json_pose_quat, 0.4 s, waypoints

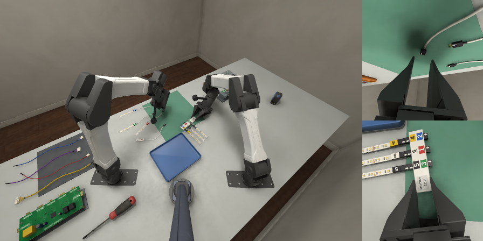R 386 -68 16, -44 46 -77, 72 70 0, 25. L 437 123 33, 47 -14 -87, 29 96 0, 28. Camera -87 1 634, 59 1 -81, 2 -100 0
{"right": {"position": [0.386, -0.068, 0.016], "rotation": [0.314, -0.366, -0.866, -0.135], "gripper": 0.025}, "left": {"position": [0.437, 0.123, 0.033], "rotation": [0.251, 0.144, 0.957, -0.038], "gripper": 0.028}}

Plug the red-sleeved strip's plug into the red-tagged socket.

{"right": {"position": [0.386, -0.067, 0.016], "gripper": 0.015}, "left": {"position": [0.441, 0.121, 0.014], "rotation": [0.252, 0.142, 0.956, -0.038], "gripper": 0.024}}
